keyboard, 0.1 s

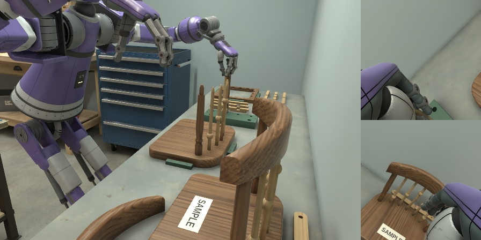R -78 80 583, 0 100 0, 93 0 -36, 96, tips 15 -12 123, 21 106 124, 4 106 125, -13 107 122. L 202 217 1192, 0 100 0, -81 0 59, 2, tips 15 -37 125, 24 -54 126, 6 -55 126, -10 -40 66. Base. Camera 448, 1 35 94, 100 -2 0

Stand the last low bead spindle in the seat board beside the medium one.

L> r1 x2 thumb 1 -3 -1 index -1 -1 -1 middle 0 -1 -1 ring 0 -1 -1
